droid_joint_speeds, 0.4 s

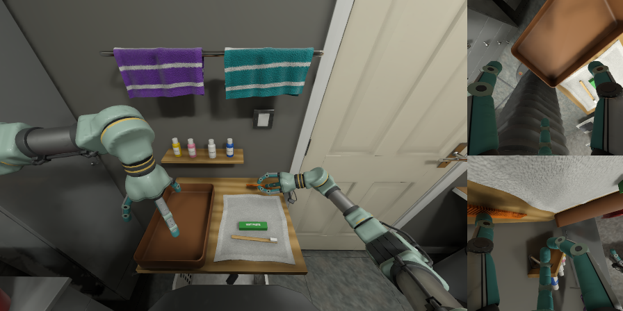R joints 46 34 -41 71 -89 71 48, 616 -124 81, 25 89 -38, -57 46 69, 63, tips 0 -94 142, 10 6 146, -10 6 147. L joints 105 48 -88 128 -112 115 27, 373 198 230, 0 0 -100, 96 -27 0, 142, tips 0 82 147, 71 -41 147, -71 -41 147. Torso joints 395. Base. Head 0 35. Camera 113 -1 597, 82 0 -58, 0 -100 0

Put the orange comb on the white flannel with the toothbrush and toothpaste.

[0.00, 0.00, 0.00, 0.00, 0.00, 0.00, 0.00, 0.52, 0.000, -0.043, -0.032, 0.000, 0.000, 0.000, 0.000, 0.000, 0.000, 0.00, 0.00, 0.00, 0.00, 0.00, 0.00, 0.01, 0.00, 0.000, 0.000, 0.000, 0.000, 0.000, 0.000, 0.000, 0.000, 0.000, 0.000, 0.000, 0.000, 0.000, 0.00, 0.00]
